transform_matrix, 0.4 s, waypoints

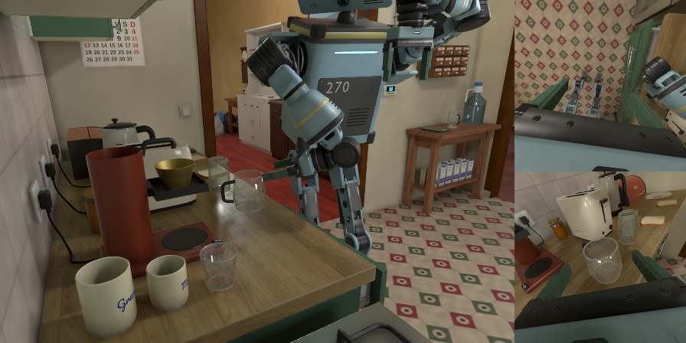R 349 -400 933, -56 -77 -30, -81 58 -1, 110. L 430 -45 1178, 0 0 -100, 0 -100 0, 110. Camera 1194 -714 1215, -91 29 -30, 31 95 -3
right matrix: -0.181 -0.811 -0.556 0.349 -0.242 0.584 -0.774 -0.400 0.953 -0.006 -0.302 0.933; gripper: 0.110
left matrix: 1.000 0.001 0.000 0.430 0.001 -1.000 -0.001 -0.045 0.000 0.001 -1.000 1.178; gripper: 0.110

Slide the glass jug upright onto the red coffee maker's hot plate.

right matrix: -0.195 -0.792 -0.579 0.310 -0.249 0.611 -0.751 -0.453 0.949 -0.003 -0.317 0.898
left matrix: 1.000 0.001 0.000 0.430 0.001 -1.000 -0.001 -0.046 0.000 0.001 -1.000 1.178
